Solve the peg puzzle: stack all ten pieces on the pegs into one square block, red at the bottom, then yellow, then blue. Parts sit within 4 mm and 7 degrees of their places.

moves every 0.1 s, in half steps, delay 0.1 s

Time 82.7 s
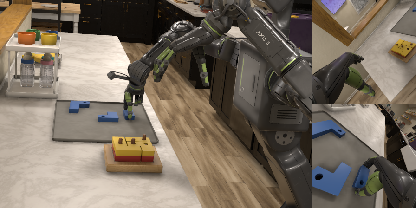C516 R485654745500600500486500599076t515501624i524591625m506592626r490541566l478539559e533575774 L523573564500600500599500487096t515512623i521394624m504394625r487393622l472396602e599570532

R503496500t501521500i499490501m500491500l501500497
R504484502t501521499i499487500m500488499r500500497
R501466502r500500497l500500498
R501438502r500500497l500500498
R503418495500496500500t501522499m500490499r500500497l500500498
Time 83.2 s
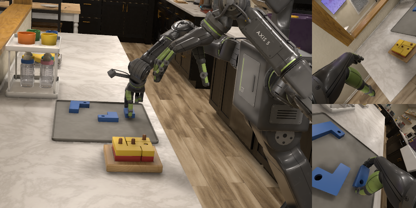C516 R486651745500600500486500599073t515504625i523591625m506592625r490541562l479540556e534573775 L523573564500600500599500487096t515512623i521394624m504394625r487393622l472396602e599570532

R507414478500482500500
R509426458500464500500r500501497l500501498e510470502
R511454440500448500500e502470493
R514482427503438500500e495482491
R514496422501434502500r499501499l500501499e492492491
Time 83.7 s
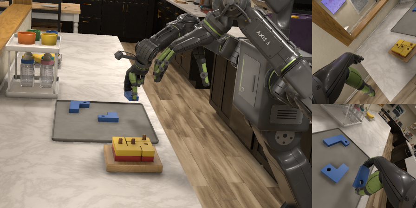C516 R487633737500600500462500593073t515503625i523591625m506591625r491541557l479540553e537566776 L523573564500600500599500487096t515512623i521394624m504394625r487393622l472396602e599571532

R514498422500434500500
R514496422500434500500
R514498422500432500500r500501499l500501499
R516498423499432498500e493494492
R516496423499434498500e493492492
